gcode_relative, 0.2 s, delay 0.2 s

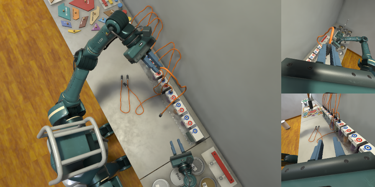R 475 -180 259, 23 92 -33, 97 -23 2, 30. L 464 96 710, 34 -79 -51, -92 -40 1, 13. Base. Camera 235 -139 1429, 17 23 -96, 88 -48 4

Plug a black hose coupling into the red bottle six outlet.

T1 G91 G1 X-8.2 Y-7.7 Z16.5 A4.0 B0.1 C2.4 S29.6
T2 G91 G1 X0.0 Y0.0 Z0.0 A0.0 B0.0 C0.0 S0.0
